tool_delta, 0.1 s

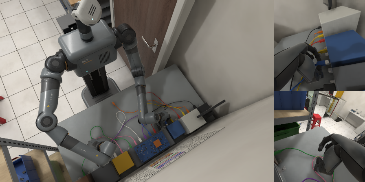R -188 1217 51, -8 97 -24, -83 6 55, 10, tips 17 28 107, 26 65 109, 6 44 75, -13 40 66. L 303 1304 259, 19 95 -26, -71 -5 -71, 2, tips 16 -33 108, 25 -58 110, 6 -45 63, -14 -42 56. Base. Camera 1342, 7 93 36, 100 -7 0

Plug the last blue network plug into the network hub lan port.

R500500500t500500500i500500500m500500500r500501500 L500499499500499502498t507473483i498526478m500500500r500500500 B500500500
